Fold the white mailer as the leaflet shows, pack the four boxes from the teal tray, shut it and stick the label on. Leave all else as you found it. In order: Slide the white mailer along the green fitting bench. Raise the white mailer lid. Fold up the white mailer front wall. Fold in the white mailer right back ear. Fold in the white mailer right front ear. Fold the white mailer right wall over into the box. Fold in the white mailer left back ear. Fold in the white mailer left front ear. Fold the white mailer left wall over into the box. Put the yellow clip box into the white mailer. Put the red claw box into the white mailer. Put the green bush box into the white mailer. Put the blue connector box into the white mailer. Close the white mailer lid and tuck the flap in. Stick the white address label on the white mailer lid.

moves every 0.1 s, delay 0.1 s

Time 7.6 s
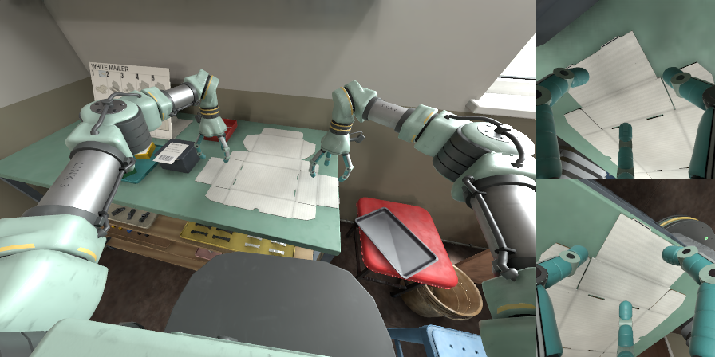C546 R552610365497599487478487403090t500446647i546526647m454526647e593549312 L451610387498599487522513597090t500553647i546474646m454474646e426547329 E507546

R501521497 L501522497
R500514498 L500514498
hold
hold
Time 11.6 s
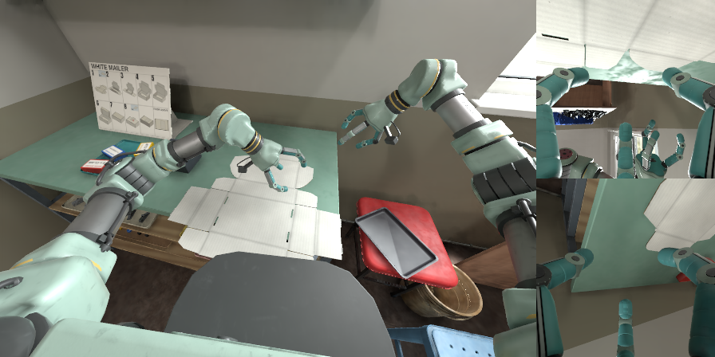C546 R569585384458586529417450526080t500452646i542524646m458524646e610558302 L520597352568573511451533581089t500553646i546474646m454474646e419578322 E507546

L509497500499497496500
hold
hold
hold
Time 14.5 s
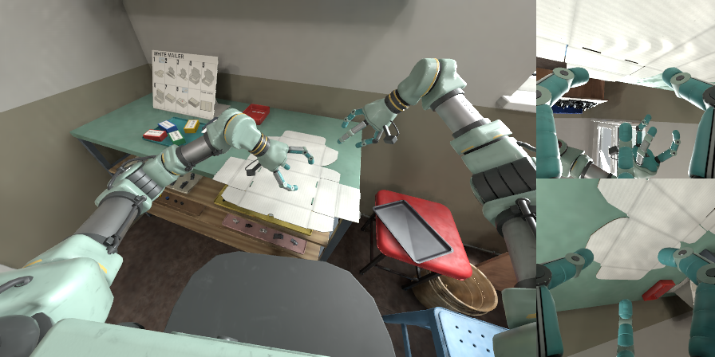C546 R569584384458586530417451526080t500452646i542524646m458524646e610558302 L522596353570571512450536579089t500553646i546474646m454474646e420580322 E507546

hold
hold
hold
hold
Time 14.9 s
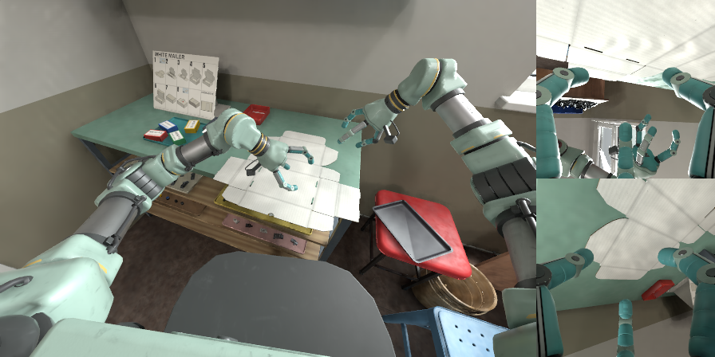C546 R569585384458586530417451526080t500452646i542524646m458524646e610558302 L522596353570571512450536579089t500553646i546474646m454474646e420580322 E507546

hold
R498507499504499509500 L500510499
R498516500507498518500 L500522500
R498524500509498525500 L500532501
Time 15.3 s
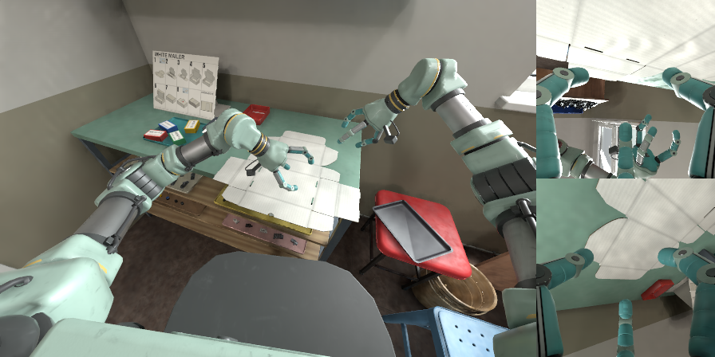C546 R568585384454583531419446525080t500452646i542524646m458524646e611562301 L522598353570571512450536579089t500553646i546474646m454474646e420582322 E507546

R499526501511498528500 L501534501
R497528501511499528500 L500530500
R496532501511499526500 L500524499501500500500
R492534502508499519500 L499514497505500498500
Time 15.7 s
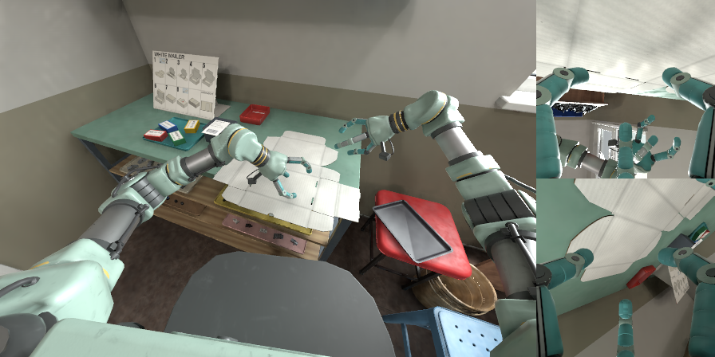C546 R567594385431562537439423516080t500452646i542524646m458524646e612579294 L523609353570571512450536579089t500553646i546474646m454474646e420588319 E507546

R490534503505500512500 L498507496509500496500
R491524502503500506500 L497501494513500495500
R494513500 L496499494514500495500
L497499494515500495500
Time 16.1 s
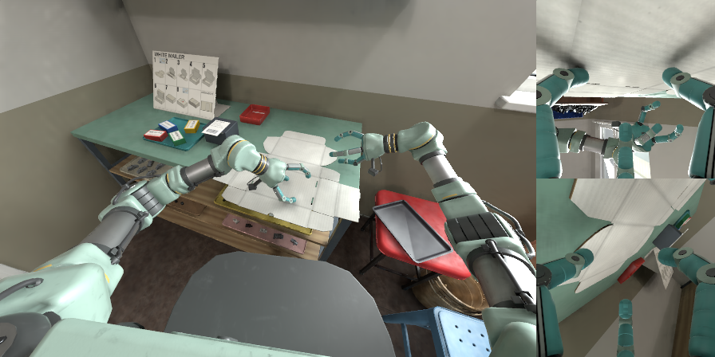C546 R564604386423549540450414511080t500452646i542524646m458524646e610588293 L522611353572567519451529582089t500553646i544473646m454474646e417592316 E507546

L498500494514500495500
L498501496510500496500i504502501
Li506502501
Li507502501
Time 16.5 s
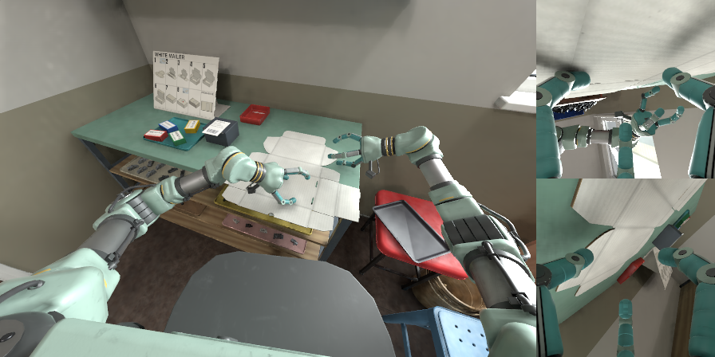C546 R564604386423549541451414511080t500452646i542524646m458524646e610588293 L522611352575560527453521586087t500553646i541472646m454474646e414596313 E507546

Li508502501
Li509502501
Li510503501
Li511503501
Li512503500
L500503500502499500500
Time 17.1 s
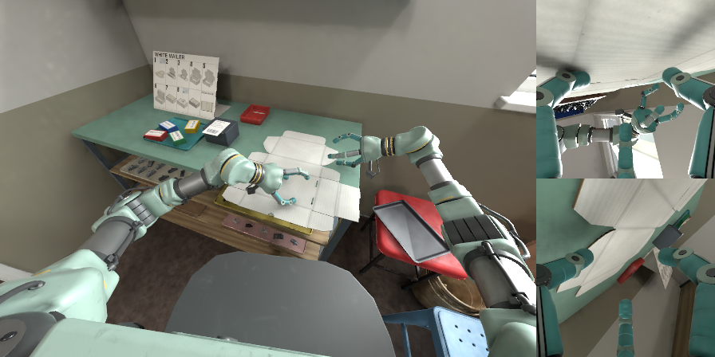C546 R564604386423549541451414511080t500452646i542524646m458524646e610588293 L522610352576559528453520586088t500553646i542472647m454474646e414596313 E507546

L500504499504499499500i513504500
L500505499i513504500
L500505499504500500500i514504500
Li515504500
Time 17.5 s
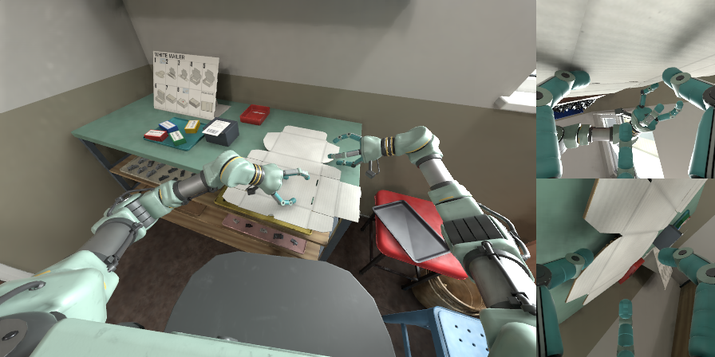C546 R564604387423549541451414511080t500452646i542524646m458524646e610588293 L522610351576557529453518586088t500553646i543472646m454474646e414597312 E507546

hold
L500504500501500500500i515505500
Li516505500
hold
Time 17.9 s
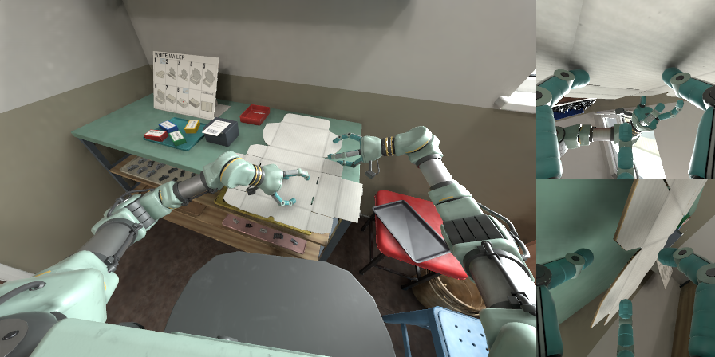C546 R564604387423549541451414511080t500452646i542524646m458524646e610588293 L522610351577557530453518587089t500553646i544473646m454474646e413597312 E507546

hold
R490499503 Li516505500
R480499507 Li517505500
R472499510
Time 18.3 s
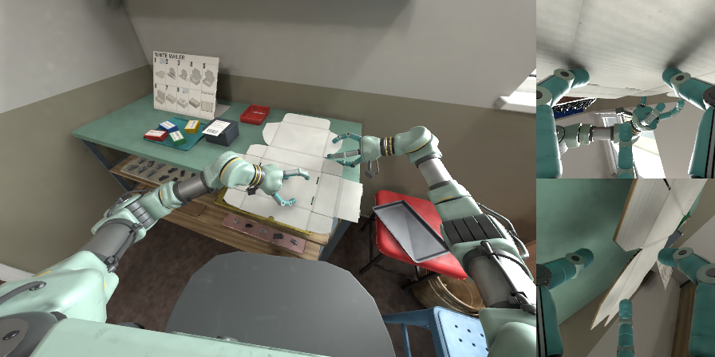C546 R562604388423549540451414510080t500452646i542524646m458524646e608588294 L522610351577557530453518587089t500553646i544473646m454474646e413598312 E507546

R470499511
R469499511 Li518505499
R470499510 L500506501500500501500t500501500
R478498507 L500507503495500503500
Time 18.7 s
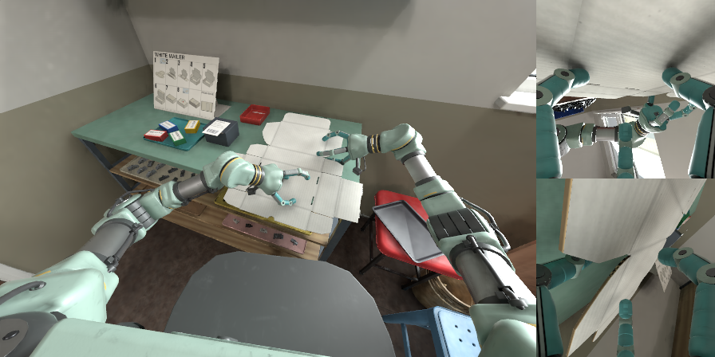C546 R552604391423549540451414511080t500452646i542524646m458524646e603588298 L522610351577557529453518586089t500553646i545473647m454474646e413597312 E507546

R487497502502499499500t500496500i503502500m497502500 L501509505490500505500
R492491493511492495500 L502511506486500507500i519505499
R492485484521484490500t500496500i503502500 L502512506484500508500
R491479476529478487500t500497500i502502500m498501500 L502513506483500508500i519505499
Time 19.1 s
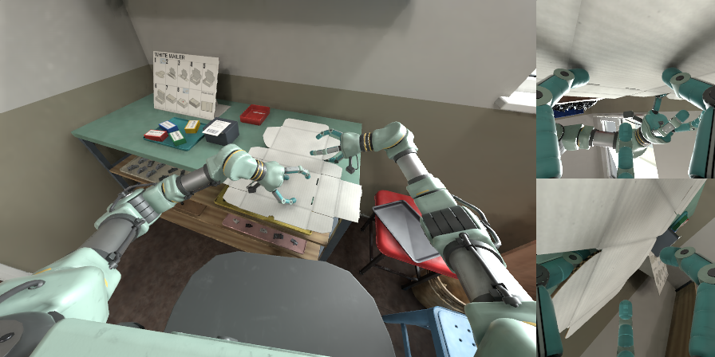C546 R548603390422549540446416499087t500448646i544525646m456526646e603589298 L522611353574564521452528583089t500552646i545473647m454474646e417594316 E507546

R491477472533476486500 L502514505483500508500t500502501
R493477470535475485500 L501513502487500506500
R494479469535475485500t500503501e515501488 L500513499491501504500t500505501i516506498
R495482468535474484500 Lt500506501i515507498
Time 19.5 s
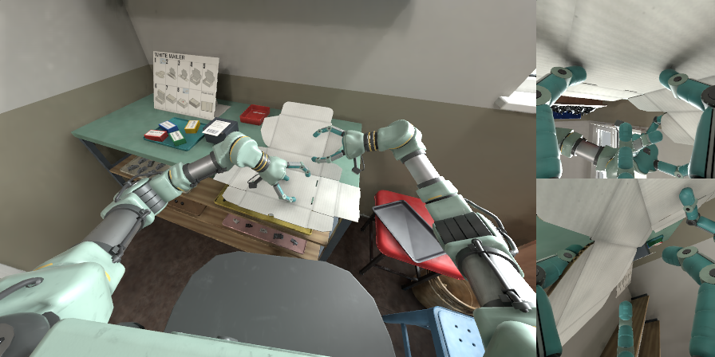C546 R546596381419547536441434454092t500444646i545527646m455526646e608589294 L523612355569571513449536578089t500549646i548472647m454474646e420589319 E507546

R495485468535474484500t500504501 L500512497t500507501
R496487468535474483500t500505500 Lt500507501i515507498
R496490469535475482500t500505500 Lt500508501i514507498
R496492470535474481500t500505500 Lt500508501i513506499
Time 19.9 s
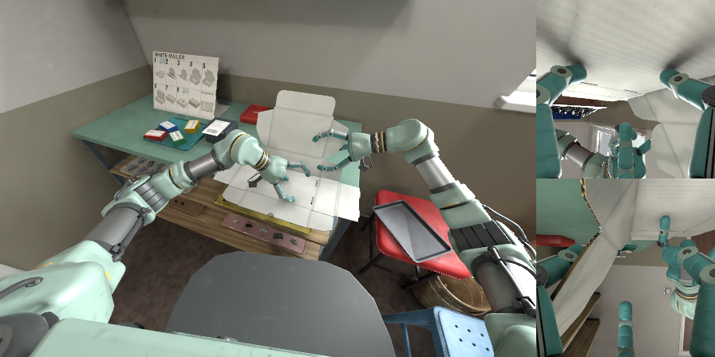C546 R545592371418548532450470419091t500445647i545527646m455526646e614588289 L523612355569572512449536578090t500551647i549474646m454474646e420589320 E507546

R496494471534474479500t500505500 Lt500508501i512506499
R497496470534474478500
R497497469533474478500 Lt500508500i512505499
R498501467532473477500 Li511505500
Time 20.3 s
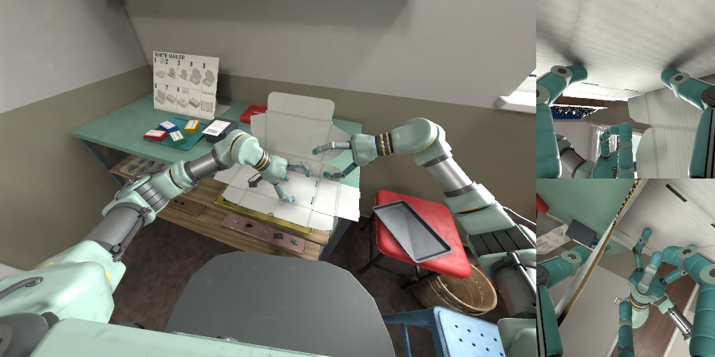C546 R544591361421554529474514404089t500448647i545527646m455526646e619585286 L523612355569572511449536578090t500551647i548474646m454474646e421589320 E507546

R498504466531473476500 Lt500509500
R497510464529472475500 Li510505500
R497514465525473476500 Lt500509500
R497512475517480482500
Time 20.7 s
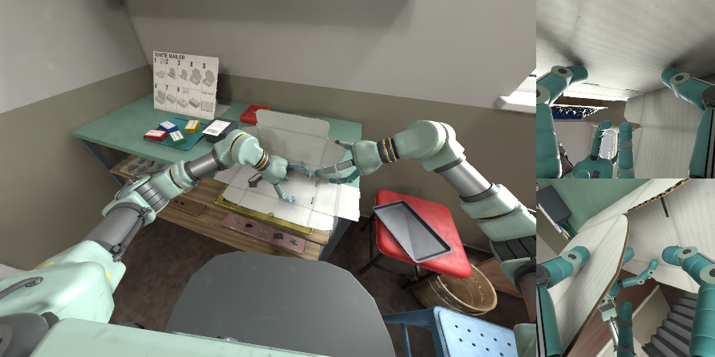C546 R544594350429565526511547413089t500448647i545527646m455526646e625580282 L523612355569572511450536579090t500552647i548474646m454474646e421589320 E507546

R498507486509488490500t500502499 Lt500510500i509505500
Li509504500
Rt500501499
Rt500501500 Li508504501
